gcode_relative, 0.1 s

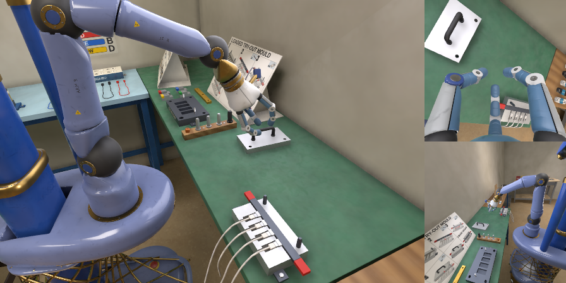R 510 45 161, 52 0 -85, 18 -98 11, 33, tips 0 -24 147, 21 12 147, -21 12 147. Base. Camera 311 -578 532, 7 83 -55, 99 -11 -4

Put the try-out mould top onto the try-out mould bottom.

G91 G1 X9.5 Y25.7 Z-5.5 A-0.4 B2.9 C-0.1 S32.5
